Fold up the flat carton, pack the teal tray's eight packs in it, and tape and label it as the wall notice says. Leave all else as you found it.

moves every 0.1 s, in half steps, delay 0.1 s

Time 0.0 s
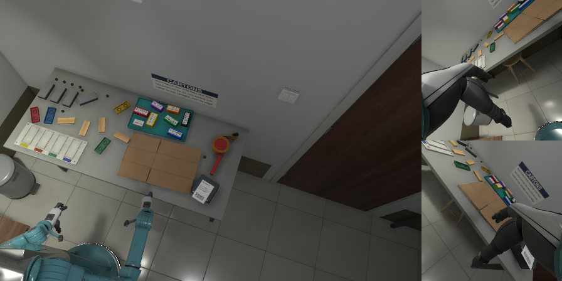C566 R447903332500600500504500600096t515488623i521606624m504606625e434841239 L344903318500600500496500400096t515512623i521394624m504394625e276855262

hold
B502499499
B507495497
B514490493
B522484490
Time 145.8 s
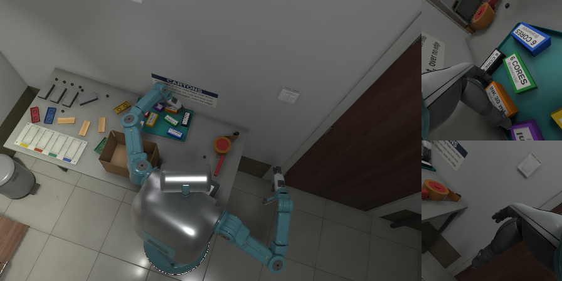C566 R611893367504594534511466593096t515488623i521606624m504606626e601892268 L474932492487598515405483526078t514514622i521421625m505420625e422873435

Li500499500m500505500
Lt501491503i500501500m499500500
Lt501486504i500504500m500501500
Lt501481504i500507499m500502499
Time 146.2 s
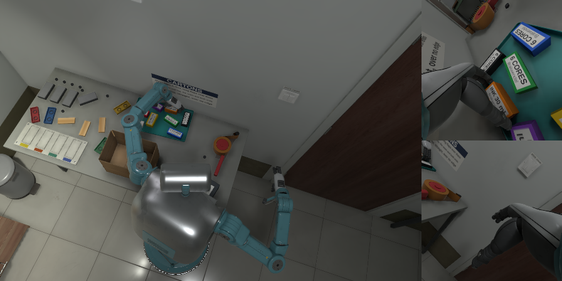C566 R611893368504594534511466593096t515488623i521606624m504606626e601892268 L474932492487598515405484526078t514515622i521422625m504422626e422873435

Lt501479505i500508499m500504499
L494510500
L494472500e486484500
L492426496t502481504e474466500
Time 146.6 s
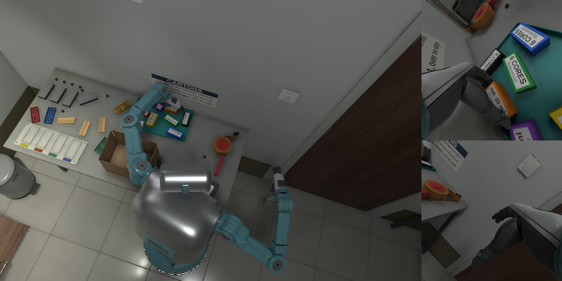C566 R611893368504594534511466593096t515488623i521606624m504606626e601892268 L473930492487598514405484526069t514507624i521424625m504423625e421871435

L480398480e452460491
L467402457t500494500i500503500m500502500e432462481
L453426441t500510498i500499501
L467460457t500507498i500502501m500504501
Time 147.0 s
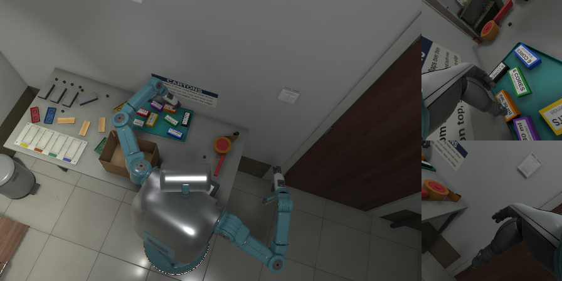C566 R611893368504594534511466593096t515488623i521606624m504606626e601892268 L468912486489598514404486526050t515493627i521431625m504426625e412865433

L486488482i500503501m500504501
Li500505500m500504500
Lt500498500i500506500m500506500
Lt500497500i500506500m500506500
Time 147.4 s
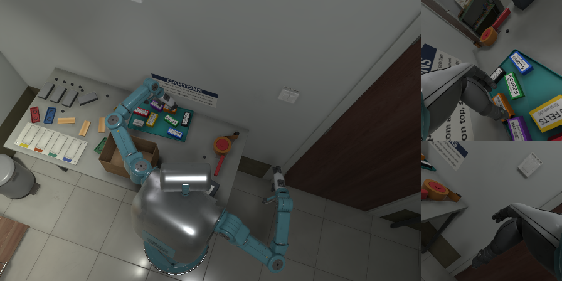C566 R611893368504594534511466593096t515488623i521606624m504606626e601892268 L465909482490599513404487526053t515500625i521434626m504430625e405863430

L500500500t500497500i500505500m500505500
Lt500497500i500506500m500506500
L500500500t500497500i500506500m500505500
Lt500497500i500506500m500505500
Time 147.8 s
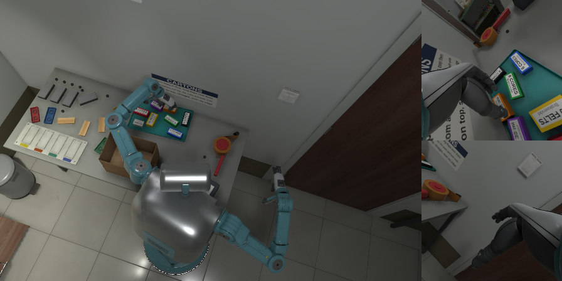C566 R611893368504594534511466593096t515488623i521606624m504606626e601892268 L465909482490599513404487526043t516497625i521440626m504438626e405863430

Lt500496500i500506500m500506500
Lt500495500i500506500m500506500
Lt500494500m500506500
Lt500494499m500506499
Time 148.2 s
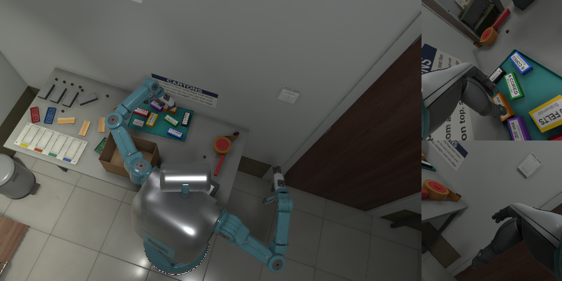C566 R611893368504594534511466593096t515488623i521606624m504606626e601892268 L465909482490599513404487526029t516491625i521448626m504445626e405863430

Lt500491499i500502499
Lt500490500
Lt499491500m500501500
Lt499492500
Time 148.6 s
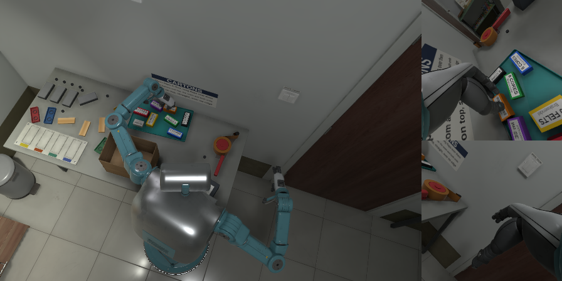C566 R611893368504594534511466593096t515488623i521606624m504606626e601892268 L465909482490599513404487526016t515481624i521450625m504450625e405863430

Lt500491500
Lt500492500
Lt500492500
Lt500492500
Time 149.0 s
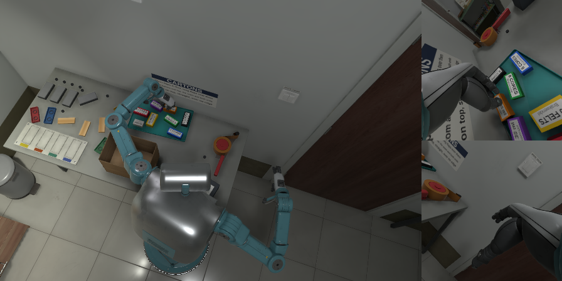C566 R611893368504594534511466593096t515488623i521606624m504606626e601892268 L465909482490599513404487526006t515471624i521450625m504450625e405863430

Li500495500m500493500
Lt500502500i500484501m500486500
Lt500510500i500482501m500481501
Lt500515500i500482500m500481500
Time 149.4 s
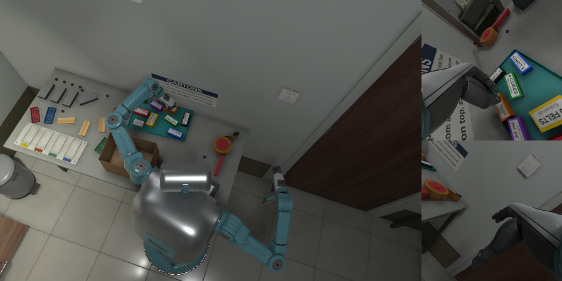C566 R611893368504594534511466593096t515488623i521606624m504606626e601892268 L465909482490599513404487526012t515468624i521441626m504441625e405863430

Lt500518500i500481499m500485500
Lt500518500i500481500m500484500
Lt500519500i500480500m500482500
Lt500519500i500482500m500480500
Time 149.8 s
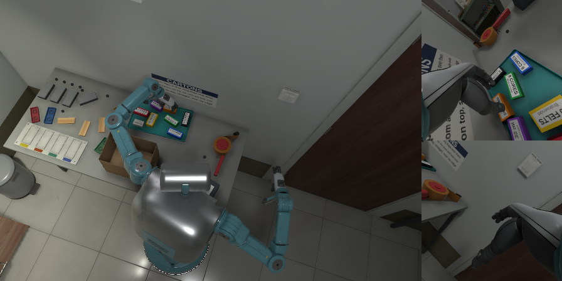C566 R611893368504594534511466593096t515488623i521606624m504606626e601892268 L465909482490599513404487526055t515489625i521417626m504419625e405863430

Lt500515500i500486500m500484500
hold
hold
hold
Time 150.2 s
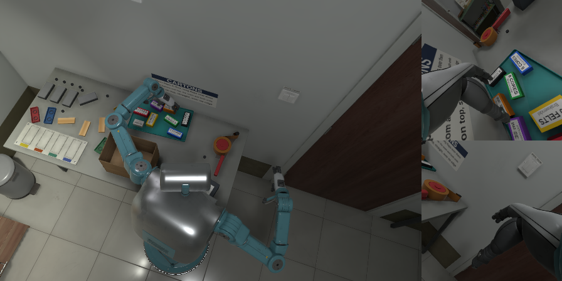C566 R611893368504594534511466593096t515488623i521606624m504606626e601892268 L465909482490599513404487526091t515507625i521400626m504401626e405863430

hold
L498510512502502500500
L494520526502504500500
L491528532502506500500
L489528534502506500500
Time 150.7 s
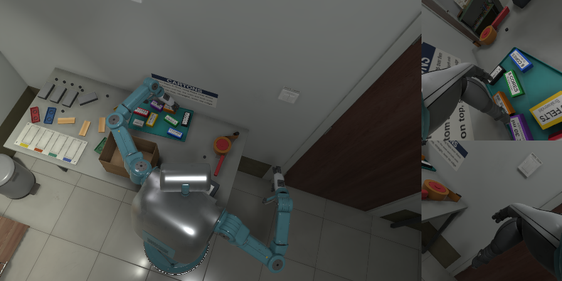C566 R611893368504594534511466593096t515488623i521606624m504606626e601892268 L464912485490599514405486528091t515507625i521400626m504401625e408864431

L491526534504506500500
L491526534504508498500
L491528534504508500500
L491528534502506500500
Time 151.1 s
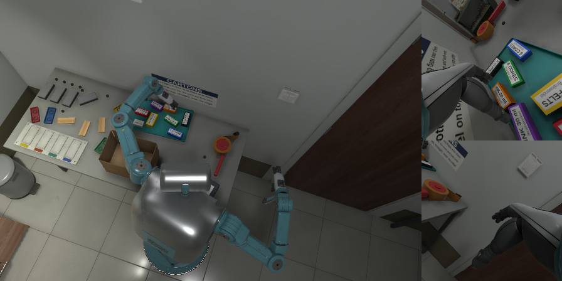C566 R611893368504594534511466593096t515488623i521606624m504606626e601892268 L463917492492598516406487532091t515507625i521400626m504401625e413866433

L494528522502504500500
L498528510
L500528502
L500528500
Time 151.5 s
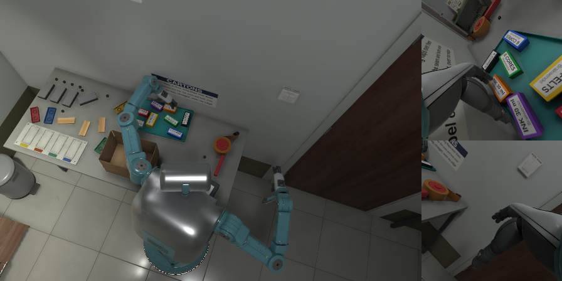C566 R611893368504594534511466593096t515488623i521606624m504606626e601892268 L461923497492598518407486535091t515506625i521400626m504401625e419869435

L508520496
L520510492
L528508490i500499499
L530508491
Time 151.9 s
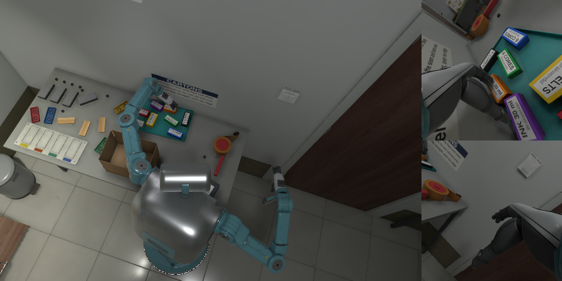C566 R611893368504594534511466593096t515488623i521606624m504606626e601892268 L463926496493598518407487535090t515506625i521403626m504401625e419870435

L540496487
L550482481i501494499
L540480485
L516488492i500499500
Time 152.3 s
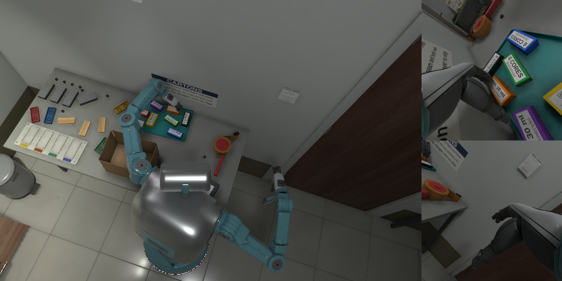C566 R611893368504594534511466593096t515488623i521606624m504606626e601892268 L471924493492598518407487535091t515506625i521400625m504401625e420870435

Li500502500
hold
L500502500
L502522496500494500500e494502498
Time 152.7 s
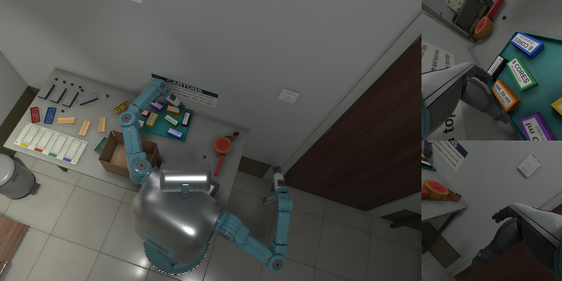C566 R611893368504594534511466593096t515488623i521606624m504606626e601892268 L473923492492598518407486535091t515506625i521401625m504401625e420870435

L502548494500490500500
L500554494500492500500
L500546496500496500500
L500528500
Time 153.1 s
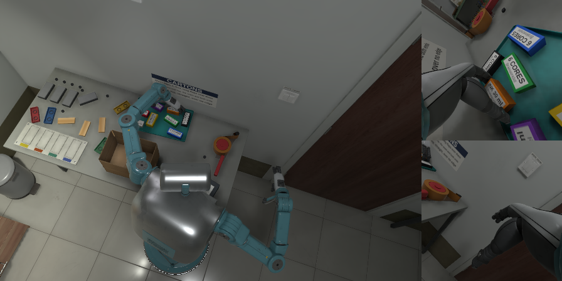C566 R611893368504594534511466593096t515488623i521606624m504606626e601892268 L473932491491598517406486530091t515506625i521401625m504401625e419872434

hold
L500500500
Li500503500m500501500
Lt500497500i500506500m500505500
Li500506500
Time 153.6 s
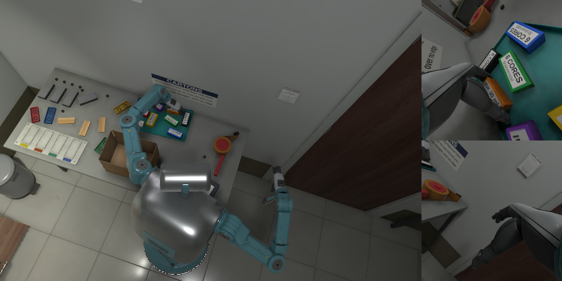C566 R611893368504594534511466593096t515488623i521606624m504606626e601892268 L473934491491598517406486530090t515506625i521401625m504401625e420873434

Lt500497500i500506500m500505500
Lt500497499i500506500m500505500
Lt500499500i500501500m500505500
Lt500502500m500505500
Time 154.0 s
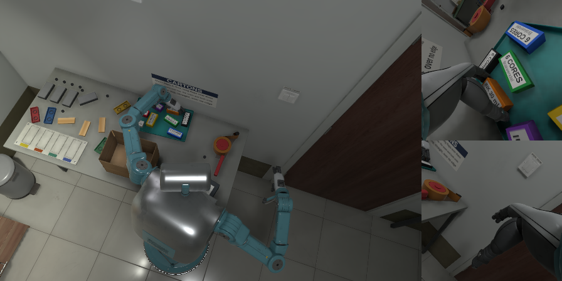C566 R611893368504594534511466593096t515488623i521606624m504606626e601892268 L473934491491598517406486530079t515503624i521409625m504408625e420873434

Lm500505500
Lt500497500i500502500m500500499
Lt500490501i500506501
Lt500486502i500508501m500501500
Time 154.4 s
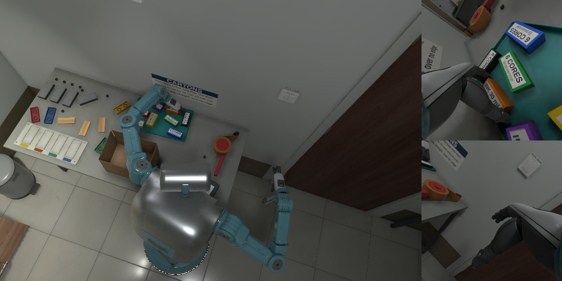C566 R611893368504594534511466593096t515488623i521606624m504606626e601892268 L473934491491598517406486530081t515505624i521408625m504411625e420873434

Lt500487501i500509500m500504500
L500498500t500489501m500505500
L500466500
L500422498
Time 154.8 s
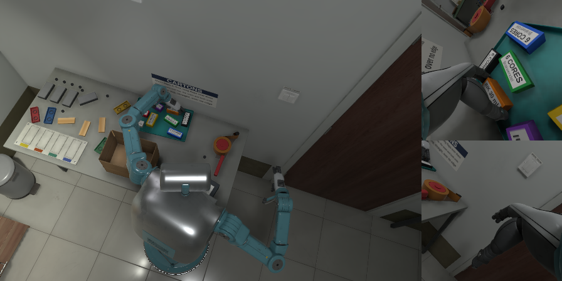C566 R611893368504594534511466593096t515488623i521606624m504606626e601892268 L473934491491598517406486530075t515500625i521410625m504410625e419873434

L488400486
L475404470
L459422451e428462475
L449436437500498500500
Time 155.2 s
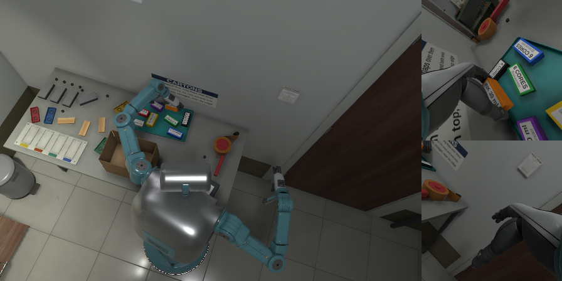C566 R611893368504594534511466593096t515488623i521606624m504606626e601892268 L470914487491598518406486530075t515500625i522410625m504410625e408865431

L441446427
L441450425
L439452425498498500500
L439452425
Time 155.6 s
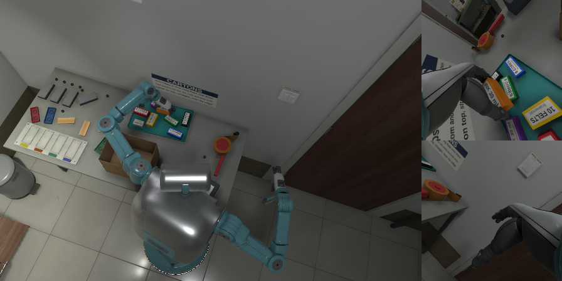C566 R611893368504594534511466593096t515488623i521606624m504606626e601892268 L459903474491598518405486529075t515500625i522410625m504410625e395860423

L439452425
L441452425
L441452425498498498500
L439452425
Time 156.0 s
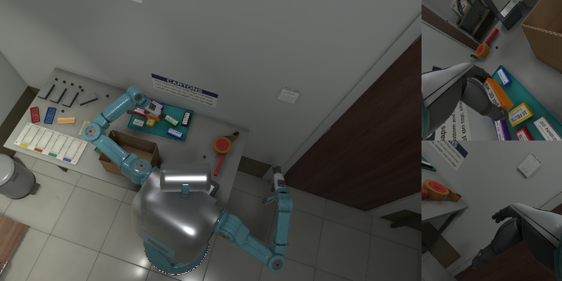C566 R611893368504594534511466593096t515488623i521606624m504606626e601892268 L447893458490598518405486528075t515500625i522410625m504410625e381853409

L437458423
L437464421498498500500t501490501i499509501e462482409
L435474421
L433484419
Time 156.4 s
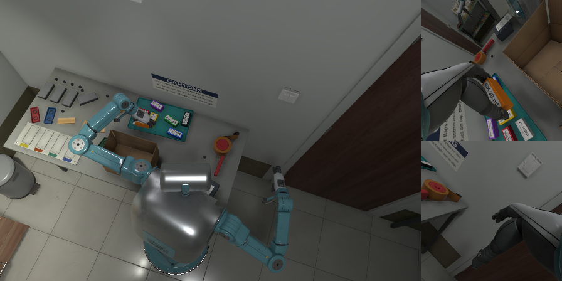C566 R611893368504594534511466593096t515488623i521606624m504606626e601892268 L434884441491598518404486526075t515500625i521410625m504410625e371847390

L433498419
L437516421
L451546439498498500500
L469578461498498502500
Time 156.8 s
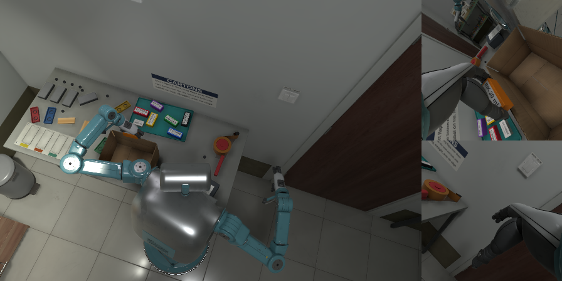C566 R611893368504594534511466593096t515488623i521606624m504606626e601892268 L420884424491598518404487526075t515500625i521410626m504410625e366846366

L486598484e501516470
L496606496500500502500e500516494
L500606500e498512504
L500606498502500502500e500508516
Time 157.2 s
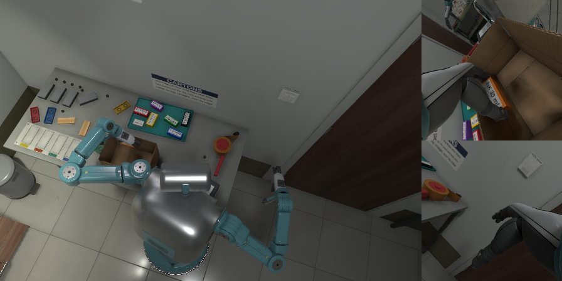C566 R611893368504594534511466593096t515488623i521606624m504606626e601892268 L416903419490598517404486525075t516500625i521410626m504410625e367849358

L500604500e500510524
L500600500500500502500e498512528
L500578500e500512528
L500552500t500492501i500506500m500503500e500508520
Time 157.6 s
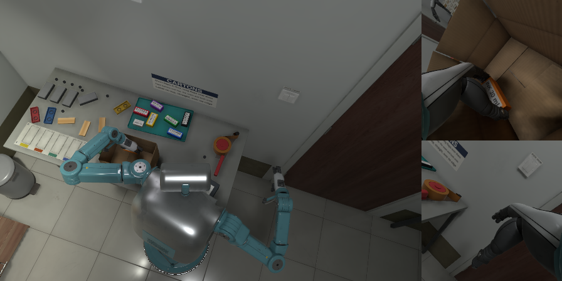C566 R611893368504594534511466593096t515488623i521606624m504606626e601892268 L416925419489598517404485525075t516500625i521410626m504410625e366851362

L500528500t500497500i500503500m500501500e500506510
Lt500501500i500499500m500499500
Lt500501500i500499500m500499500
Lt500501500i500498500m500498500
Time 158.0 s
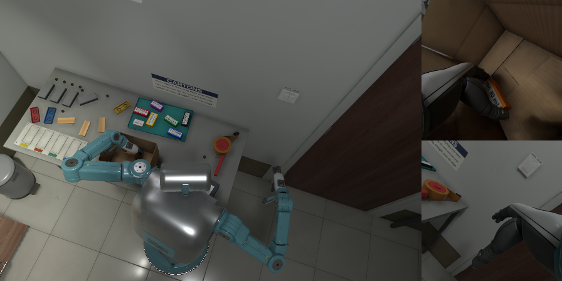C566 R611893368504594534511466593096t515488623i521606624m504606626e601892268 L416933419489598517404485525077t515502625i521410626m504409625e366852365

Lt500502500i500498500m500498500
Li500498500m500498500
hold
Li500497500m500495500
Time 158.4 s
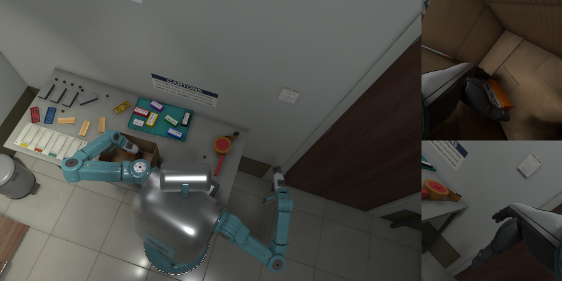C566 R611893368504594534511466593096t515488623i521606624m504606626e601892268 L416933419489598517404485525082t515504624i521407626m504407625e366852365

Lt500499500i500496500
hold
hold
L500454500t500499500i500501500m500502500
